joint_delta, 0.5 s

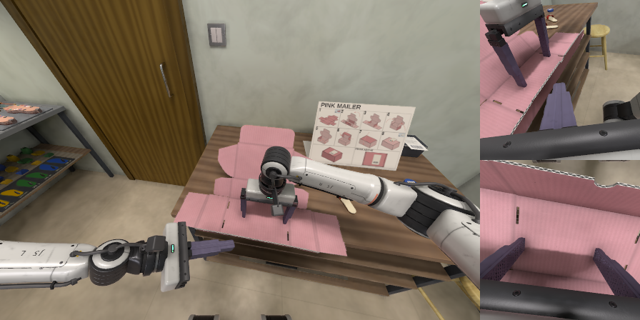R joints 63 26 -77 102 -115 95 -99, 423 -83 694, 2 0 -100, 16 99 0, 128. L joints 71 63 -121 132 -30 -9 -98, 315 31 733, 27 -84 -46, -95 -30 0, 0. Torso joints 233. Base. Head 0 43. Camera 151 1 1208, 73 0 -68, 0 -100 0

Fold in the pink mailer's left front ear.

R484506492499496484496501 L229625804356544826352500 T499 B500500500
